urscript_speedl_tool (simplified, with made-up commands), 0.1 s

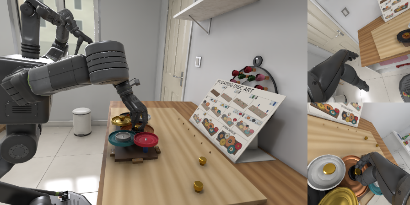R -48 300 670, 1 100 1, 81 0 -58, 16, tips 7 31 123, 24 60 124, 8 63 125, -10 43 56, -22 42 51. L -413 24 1061, 0 100 0, -89 0 -46, 96, tips 15 12 123, 21 -106 124, 4 -106 125, -13 -107 122, -28 -104 102. Base. Camera 372, 2 27 96, 100 -7 0

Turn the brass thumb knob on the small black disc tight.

right: speedl(in_tool([0.000, 0.000, 0.000, 0.00, 0.00, 0.00]), a=5)
right: rq_move(251)
right: set_thumb([-0.090, -0.165, 0.065])
right: set_index([0.014, 0.066, 0.024])
right: set_middle([0.017, 0.095, 0.045])
right: set_ring([0.000, 0.000, 0.000])
right: set_little([0.000, 0.000, 0.000])
left: speedl(in_tool([0.000, 0.000, 0.000, 0.00, 0.00, 0.00]), a=5)
left: rq_move(0)
left: set_thumb([0.000, 0.000, 0.000])
left: set_index([0.000, 0.000, 0.000])
left: set_middle([0.000, 0.000, 0.000])
left: set_ring([0.000, 0.000, 0.000])
left: set_little([0.000, 0.000, 0.000])
set_base([0.000, 0.000, 0.00])
